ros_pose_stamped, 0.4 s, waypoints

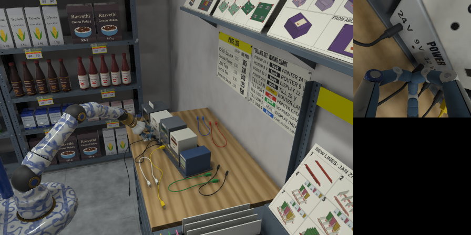R 721 317 882, 65 -2 -76, 35 -88 31, 0, tips 0 -8 134, 5 4 131, -8 7 134. Base. Camera 238 -1099 1790, 38 80 -46, 90 -43 -2
pose: {position: {x: 0.7206, y: 0.3166, z: 0.8821}, orientation: {x: 0.912, y: 0.223, z: 0.333, w: 0.091}}
gripper: {position: 0.0003}
thumb: {thumb_x: 0.0000, thumb_y: -0.0082, thumb_z: 0.1342}
index: {index_x: 0.0045, index_y: 0.0036, index_z: 0.1313}
middle: {middle_x: -0.0082, middle_y: 0.0066, middle_z: 0.1344}
base: {forward: 0.0000, left: 0.0000, turn_left: 0.000}

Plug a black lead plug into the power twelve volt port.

pose: {position: {x: 0.7279, y: 0.3159, z: 0.8818}, orientation: {x: 0.911, y: 0.223, z: 0.334, w: 0.092}}
gripper: {position: 0.0053}
thumb: {thumb_x: 0.0000, thumb_y: 0.0078, thumb_z: 0.1212}
index: {index_x: -0.0099, index_y: -0.0059, index_z: 0.1174}
middle: {middle_x: 0.0108, middle_y: -0.0064, middle_z: 0.1155}
base: {forward: 0.0001, left: 0.0000, turn_left: 0.000}
